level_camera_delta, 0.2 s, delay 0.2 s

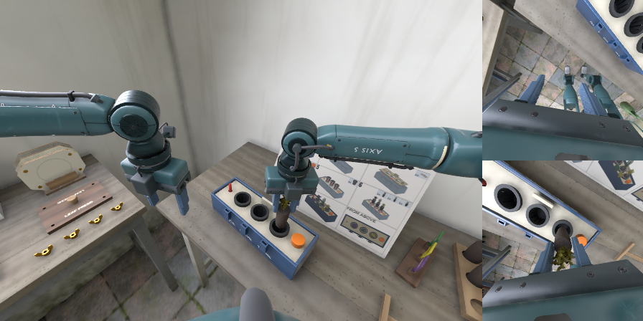R 111 397 312, -1 100 0, 100 1 0, 35. L -159 330 267, -1 100 1, 95 2 -30, 67. Base. Head 4 38. Camera 573, 0 62 79, 100 0 0

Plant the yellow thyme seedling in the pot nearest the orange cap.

R499511500500500498499 L500500500500500500501 B500500500
